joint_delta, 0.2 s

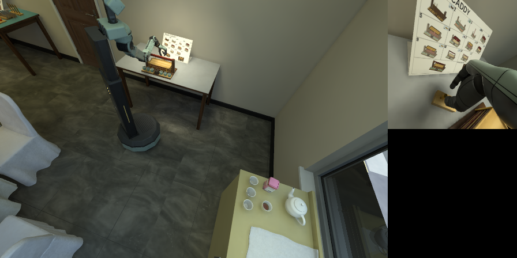R joints -42 42 62 -29 -80 50, 683 425 95, 0 0 -100, 99 -17 0, 13, tips 19 33 148, 20 78 150, 8 52 89, -13 48 80. Torso joints 645. Base. Camera -365 -1428 1303, 43 42 -80, 79 -60 10

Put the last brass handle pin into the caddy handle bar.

R499495482497520512500t500500501i500500500r500500500
